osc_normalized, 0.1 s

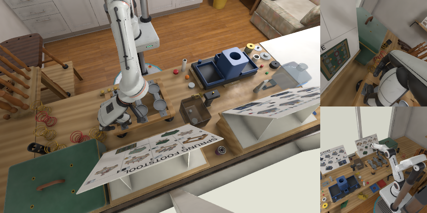R 719 -214 116, -1 1 -100, 0 -100 -1, 16, tips 28 39 159, 25 91 156, 9 62 105, -14 57 93, -30 55 85. Base. Camera 1022 -86 798, -44 13 -89, 33 94 -2

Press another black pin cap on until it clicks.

[0.000, 0.000, 0.000, 0.000, 0.000, 0.000, 0.80, -0.010, 0.008, -0.015, 0.000, 0.000, 0.000, 0.000, 0.000, 0.000, 0.000, 0.000, 0.000, 0.000, 0.000, 0.000, 0.000, 0.000, 0.000]
